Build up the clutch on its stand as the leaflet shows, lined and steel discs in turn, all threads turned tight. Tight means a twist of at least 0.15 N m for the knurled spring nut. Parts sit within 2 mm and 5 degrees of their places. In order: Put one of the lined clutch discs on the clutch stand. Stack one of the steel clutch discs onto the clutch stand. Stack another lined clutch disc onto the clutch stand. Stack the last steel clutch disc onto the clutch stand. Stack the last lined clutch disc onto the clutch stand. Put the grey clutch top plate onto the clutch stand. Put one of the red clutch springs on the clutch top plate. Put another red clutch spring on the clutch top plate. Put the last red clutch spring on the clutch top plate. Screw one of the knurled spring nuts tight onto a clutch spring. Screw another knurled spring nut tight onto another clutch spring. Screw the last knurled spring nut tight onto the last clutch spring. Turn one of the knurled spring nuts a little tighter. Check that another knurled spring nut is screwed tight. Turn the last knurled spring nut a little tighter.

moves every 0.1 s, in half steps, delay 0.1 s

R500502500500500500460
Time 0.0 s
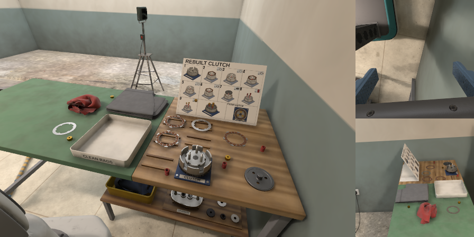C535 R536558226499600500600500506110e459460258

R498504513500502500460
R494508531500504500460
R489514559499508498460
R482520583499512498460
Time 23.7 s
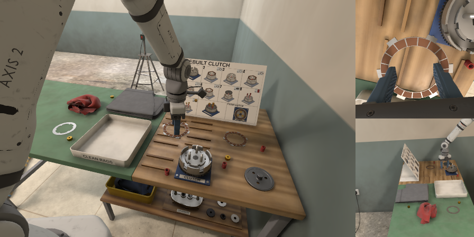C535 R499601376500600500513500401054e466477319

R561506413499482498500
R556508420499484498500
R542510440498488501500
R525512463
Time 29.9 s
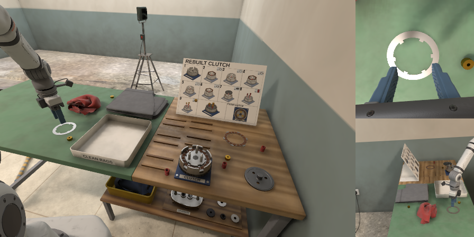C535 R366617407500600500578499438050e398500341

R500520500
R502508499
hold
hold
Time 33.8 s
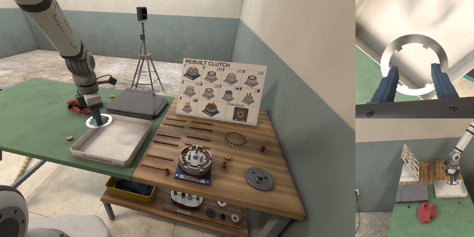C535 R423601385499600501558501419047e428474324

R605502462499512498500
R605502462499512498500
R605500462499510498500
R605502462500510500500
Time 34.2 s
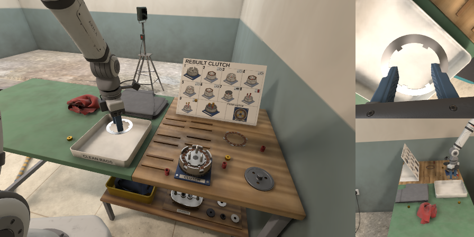C535 R445601377500600500551500414047e438471319

R605502462500512500500
R605502462499512498500
R604502460499512498500
R605502462499512498500
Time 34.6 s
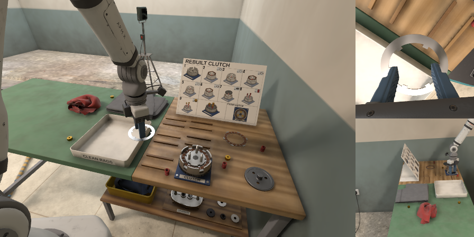C535 R468601369499600500544500410047e449470315

R605502462499512498500
R605502462499510498500
R605502462499510498500
R605504462499512498500
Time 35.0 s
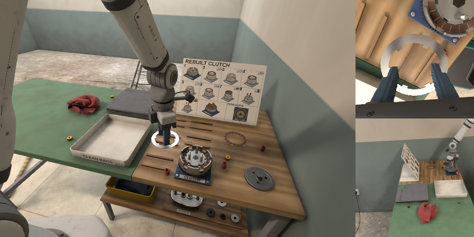C535 R490601361500600500536500407047e459470311

R601506464499512498500
R592506467500510500500
R569508475
R544510485
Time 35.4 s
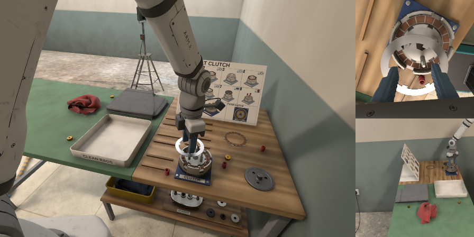C535 R510602353499600500529500404047e470473308

R519508494
R506504499
hold
hold
R500522500
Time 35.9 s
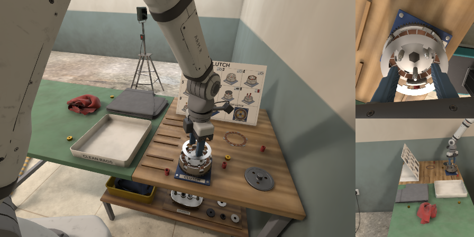C535 R514603352499600500529500404047e473474308

R501542502
R501546502
R500540500
R499532498
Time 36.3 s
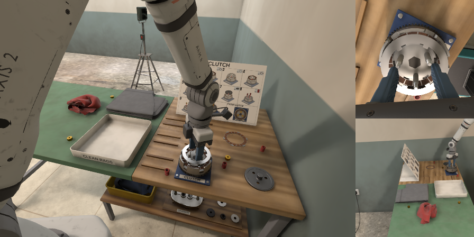C535 R515609352499600500529500404047e476477311

R500524500
R500514500
hold
hold
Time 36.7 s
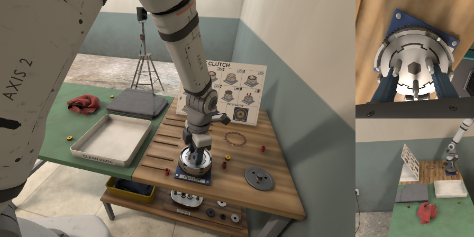C535 R514613352500600500529500404047e478479314

R498506501500500500496
hold
hold
hold
hold
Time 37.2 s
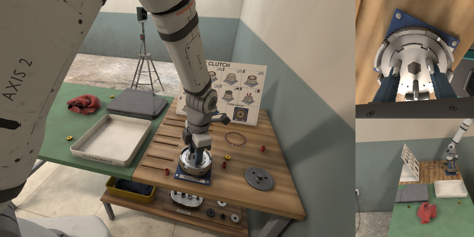C535 R514613352500600500529500404044e478479314

hold
R500486500
R500466500
R501448502
R506446506500498500500
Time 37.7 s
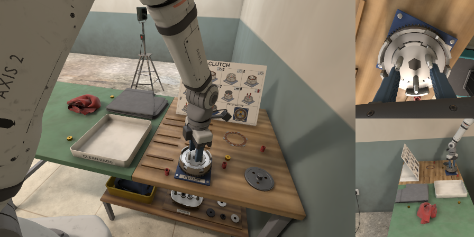C535 R514608352500600500529500404043e477477312

R527456524500496500500
R551470542500494500500
R571482557500492500500
R579490564500492500500
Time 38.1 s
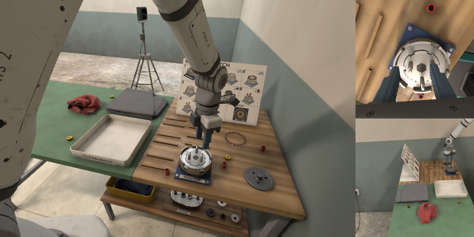C535 R522599359500600500532500405043e475476310

R582496569500492500500
R584500568500492500500
R584504568502492499500
R582506569502492499500
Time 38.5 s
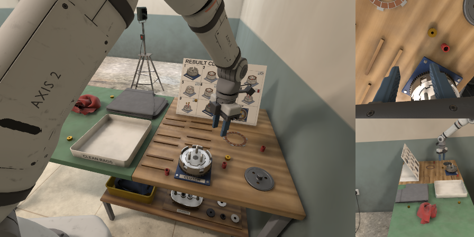C535 R540598373499600500538500407043e485486318

R582514569501492497500
R581526567499492498500
R573544560500492500500
R564560554502492499500
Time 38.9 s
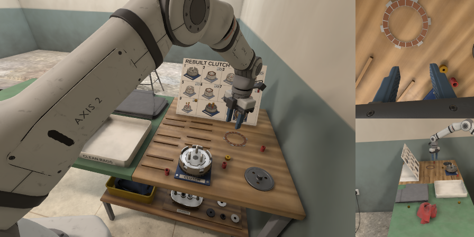C535 R557602387500600499543499410043e495503327

R547574540502492499500
R531580526502494499500
R516566512502496499500
R506546503
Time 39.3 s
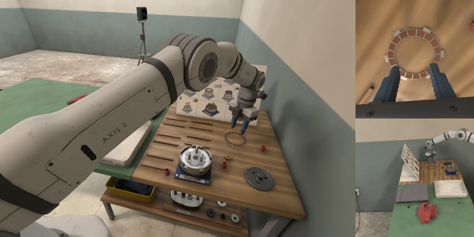C535 R566617395499600500548500412043e503526334

R501522502
R501508502
hold
hold
R499514498
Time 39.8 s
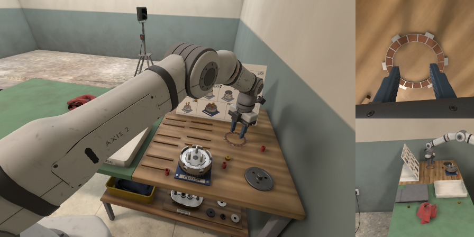C535 R566621395500600500548500412043e504530335

R499526498
R499530498
R500526500
R500520500
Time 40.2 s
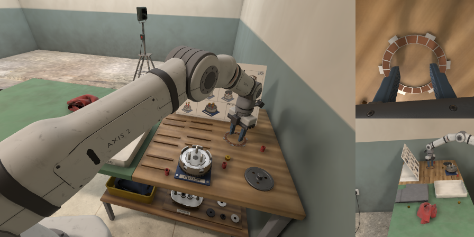C535 R566626395500600500548500412043e504532335

R500516500
R500510500
hold
hold
R498506501500500500513
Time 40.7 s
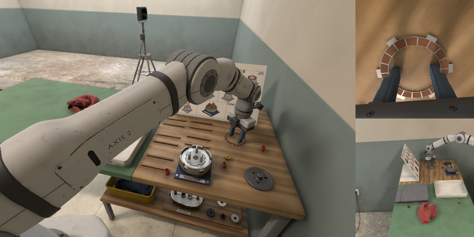C535 R566628395500600500548500412043e505534336

hold
hold
hold
hold
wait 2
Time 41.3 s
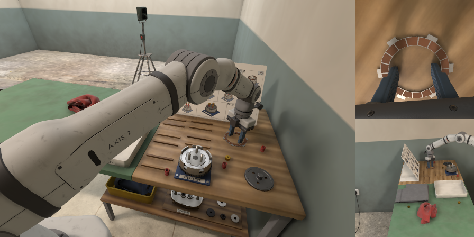C535 R566628396500600500548500412051e505534336

hold
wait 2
R500486496500502500500
R499464494
R492434490500504500500
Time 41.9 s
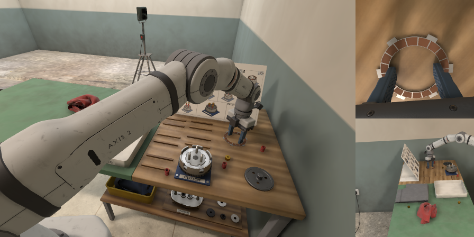C535 R566627395500600500548500412054e504533335

R482418485500506500500
R468416475500508500500
R454426462500508500500
R440444451500508500500
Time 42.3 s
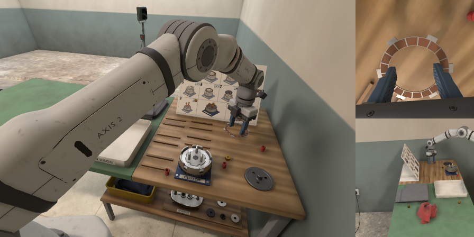C535 R562611392500600500544500410054e501517332

R431460442500508500500
R426476436498508501500
R422488434498508501500
R422498434499506503500
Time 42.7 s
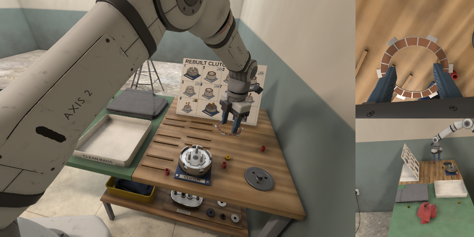C535 R548601380501600500538500408054e491496324

R422502434501506502500
R421502432500508500500
R420504435498508501500
R424506437498508501500
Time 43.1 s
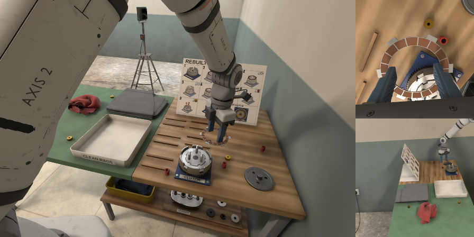C535 R531601366501600501533501406054e481482315

R434508443498506501500
R452508458498504501500
R469510474
R486508487
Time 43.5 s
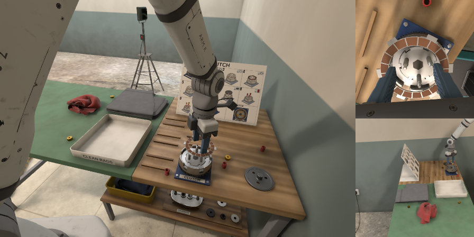C535 R517602354501600500529500404054e474475309

hold
hold
hold
R501516502
